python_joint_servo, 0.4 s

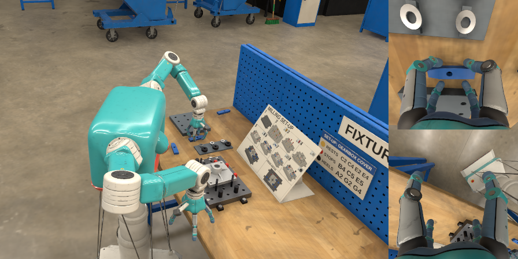R joints 123 101 -124 140 -79 72 133, 289 -357 166, -1 0 -100, -17 98 0, 126, tips 0 -73 123, 72 0 123, 0 72 123, -72 0 123. L joints 37 98 -63 134 -103 63 -53, 276 408 21, 0 0 -100, -24 -97 0, 55, tips 0 34 123, 35 0 123, 0 -35 123, -34 0 123. Torso joints 450. Base. Camera 287 -1224 1079, -1 85 -53, 100 5 6
right.servo_j([2.155, 1.757, -2.171, 2.436, -1.377, 1.259, 2.326])
right.gripper.move(0.126)
right.move_thumb(0.000, -0.073, 0.123)
right.move_index(0.072, 0.000, 0.123)
right.move_middle(0.000, 0.072, 0.123)
right.move_ring(-0.072, 0.000, 0.123)
left.servo_j([0.650, 1.712, -1.097, 2.345, -1.800, 1.103, -0.921])
left.gripper.move(0.055)
left.move_thumb(0.000, 0.034, 0.123)
left.move_index(0.035, 0.000, 0.123)
left.move_middle(0.000, -0.035, 0.123)
left.move_ring(-0.034, 0.000, 0.123)
torso.move(0.450)
base.move(0.000, 0.000, 0.000)

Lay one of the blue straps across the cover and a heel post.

left.servo_j([0.640, 1.697, -1.104, 2.334, -1.822, 1.096, -0.916])
left.gripper.move(0.051)
left.move_thumb(0.000, 0.032, 0.123)
left.move_index(0.032, 0.000, 0.123)
left.move_middle(0.000, -0.032, 0.123)
left.move_ring(-0.032, 0.000, 0.123)
